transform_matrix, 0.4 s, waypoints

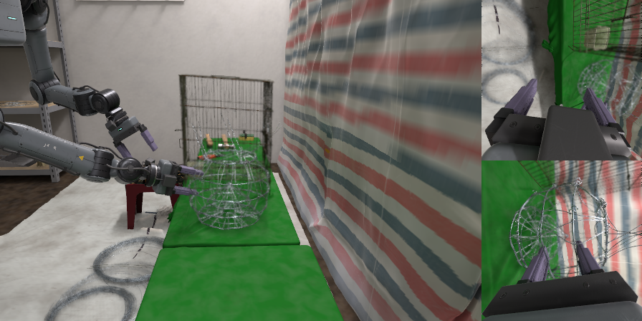R 584 12 141, 87 38 -31, 29 13 95, 53. L 385 169 193, 50 0 -87, 85 -19 49, 94. Base. Camera 686 -978 503, 3 96 -28, 100 -4 0
right matrix: -0.400 0.286 0.871 0.584 0.917 0.131 0.378 0.012 -0.007 0.949 -0.314 0.141; gripper: 0.053
left matrix: 0.170 0.852 0.496 0.385 0.981 -0.195 -0.001 0.169 0.096 0.486 -0.869 0.193; gripper: 0.094
base: 0.000 0.000 0.000

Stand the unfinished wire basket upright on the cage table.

right matrix: -0.417 0.261 0.871 0.582 0.909 0.134 0.395 0.009 -0.014 0.956 -0.293 0.139; gripper: 0.047
left matrix: 0.170 0.852 0.496 0.386 0.981 -0.195 0.000 0.170 0.096 0.487 -0.868 0.193
